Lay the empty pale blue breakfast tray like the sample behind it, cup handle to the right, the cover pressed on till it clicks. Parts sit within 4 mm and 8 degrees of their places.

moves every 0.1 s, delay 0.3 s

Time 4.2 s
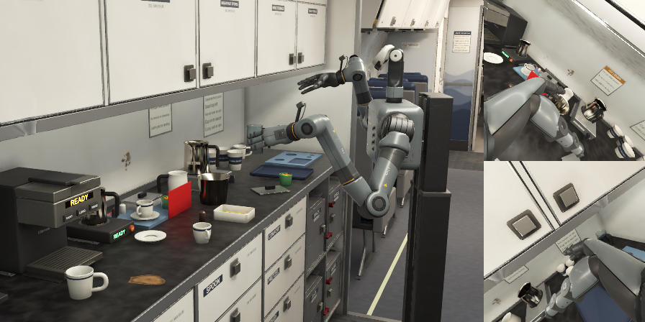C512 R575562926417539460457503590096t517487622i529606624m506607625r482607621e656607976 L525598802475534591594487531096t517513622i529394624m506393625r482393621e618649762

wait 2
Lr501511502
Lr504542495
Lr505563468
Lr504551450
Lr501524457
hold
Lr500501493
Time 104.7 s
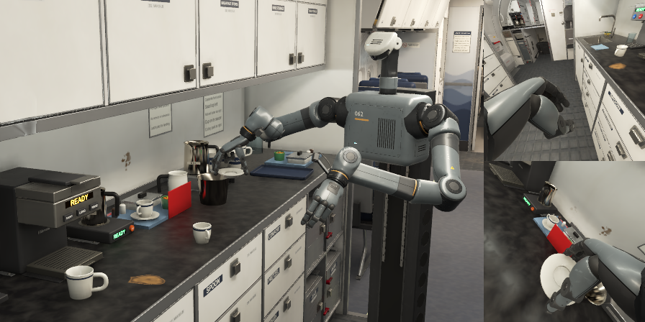C512 R495626801500600496400500507092t518492623i529602625m506599625r486543556e543603892 L547638689451587511520499598027t517475623i525432625m506431625r487460567e661626716

B465503426
B468502433
B471502439
B475502446
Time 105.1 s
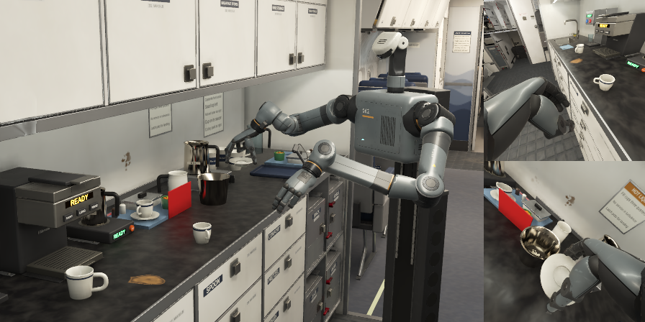C512 R507626847499600496405500530092t517492623i529602625m506599625r486543556e575603924 L531638727455587522543500590027t517475623i525432625m506431625r487460567e648626726

R499500498 B479501455
B484501466
L500501498 B489501477
R499500497 L500501497 B495501486
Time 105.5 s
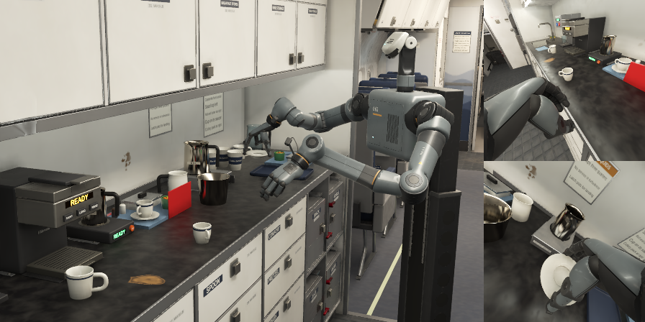C512 R523626879498600496411500547092t517492623i529601625m506599625r486543556e601603942 L526637757459587529558500581027t517475623i525432625m506431625r487460567e640626734

Rt500514503 L500501497 B499501492
B500501486
L499501499 B500501473
L500499502 B500501459
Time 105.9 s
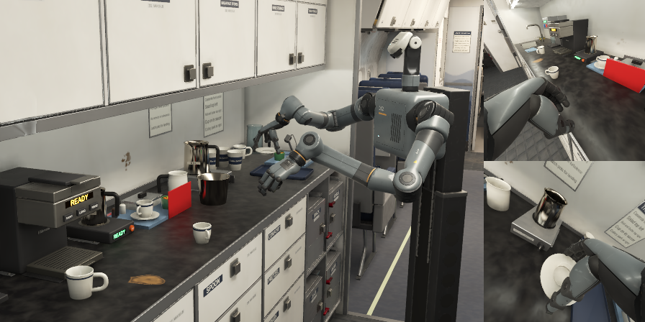C512 R530626889497600496414500551092t517492623i529601625m506599625r486543556e609603946 L526637766461587531563500578027t517475623i525432625m506431625r487460567e639626736

B500501448
R501500503 L500499503 B500501439
B500501432
B500501427
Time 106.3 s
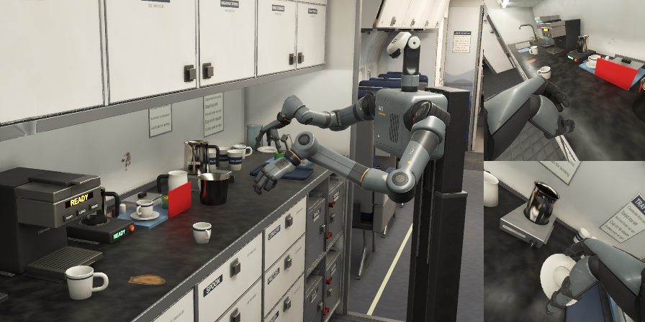C512 R534626900497600497419500558092t517491623i529601625m506599625r486543556e620603952 L520638778464587535569499572027t517475623i525432625m506431625r487460567e629626741

R501499500 B501501423
L501499501 B501501422
B501501421
B500501423
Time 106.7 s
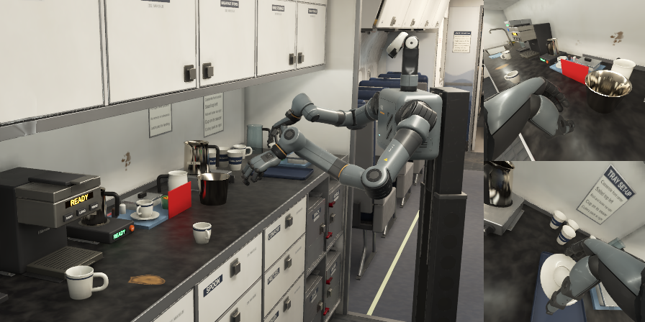C512 R550626928497600497432500574092t517491623i529601625m506599624r486543556e646603961 L511638811472587541582499557027t517475623i525432625m506431625r487460567e609626753

B500501428
B501501436
B501501445
B501501455
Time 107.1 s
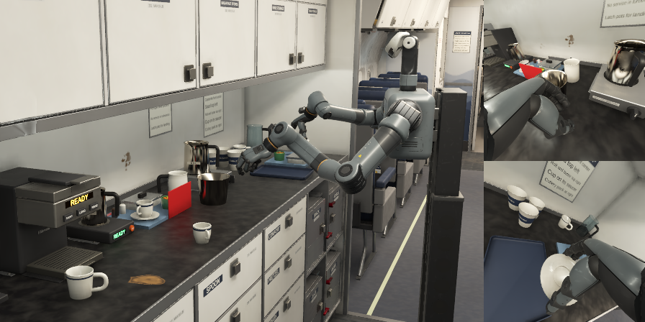C512 R574626954496600498451500587092t517491623i529601625m506599624r486543556e674603964 L509638850482587546593500537027t517475623i525432625m506431625r487460567e592626770

L499500498 B501501465
R499499499 L500500498 B501501478
B500501490
R498499498 L499500498
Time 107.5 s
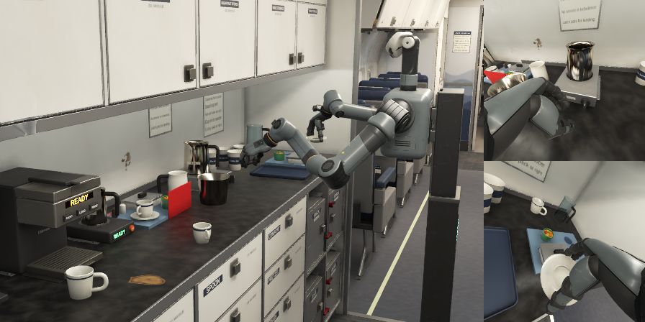C512 R593626969496600498465500594092t517491623i529601625m506599624r486543556e692603963 L513638876489587549598500522027t517475623i525432625m506431625r487460567e583626782

hold
hold
hold
hold
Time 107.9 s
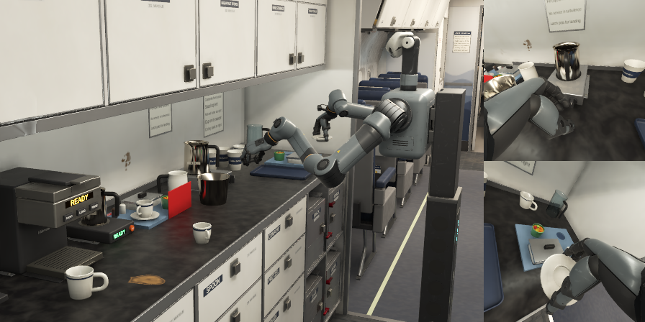C512 R597626971496600499468500595092t517491623i529601625m506599624r486543556e694603963 L514638880491587549598500519027t517475623i525432625m506431625r487460567e582626784

hold
hold
R495502513500499500500 B500500500
R490506529500498500500
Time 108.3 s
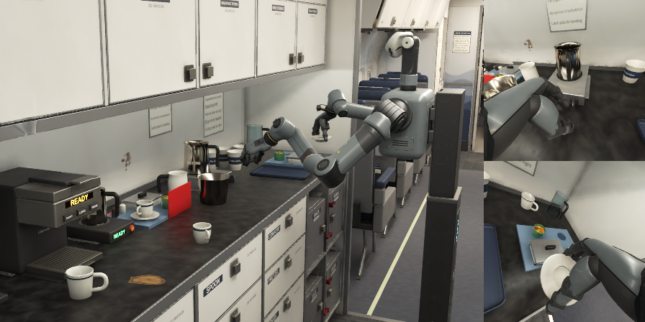C512 R596626971496600499468500595092t517491623i529601625m506599624r486543556e693603963 L514638879491587549598500519027t517475623i525432625m506431625r487460567e582626783

R485509541500498500500
R483511547500497500500
R482510550500497500500
R482510549500497500500
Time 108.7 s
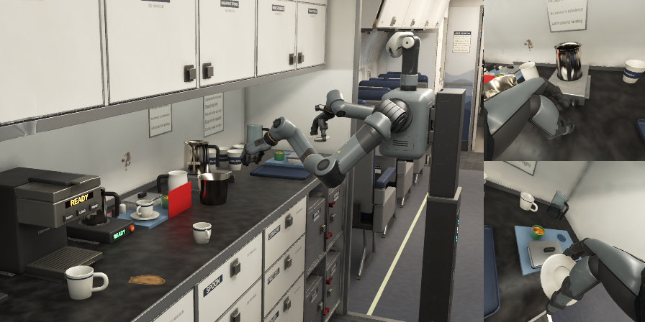C512 R593628978496600498466500594092t517491623i529601625m506599624r486543556e692602964 L514638879491587549598500519027t517475623i525432625m506431625r487460567e582626783

R482510549500497500500
R482511549500497500500
R483511550501497500500
R484511550501497501500
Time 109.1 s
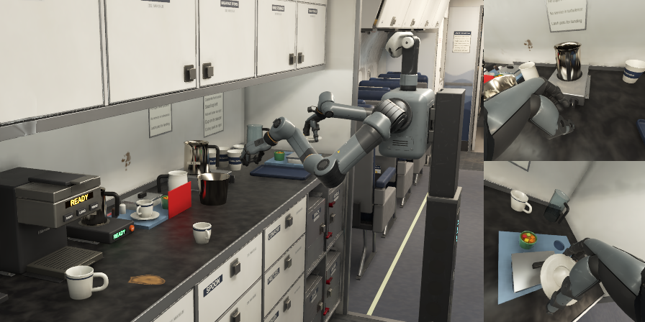C512 R585633999497600497462502593092t517491623i529601625m506599624r486543556e684602965 L514638879491587549598500519027t517475623i525432625m506431625r487460567e582626783

R486512550500497501500
R487515549500497500500
R486524541501497500500
R485532531
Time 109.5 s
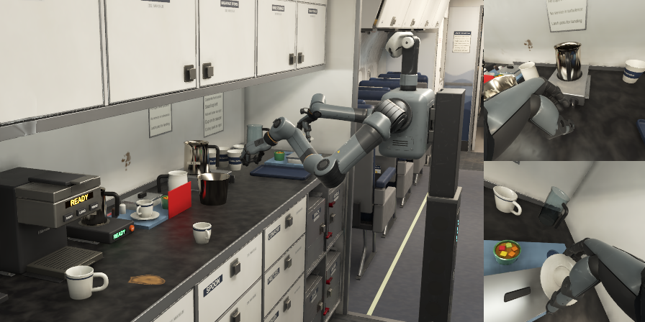C512 R578638999498600496458502591092t517491623i529601625m506599624r486543556e671602965 L514638879491587549598500519027t517475623i525432625m506431625r487460567e582626783

R488532520501498500500
R491524514501498500500
R495512507
hold
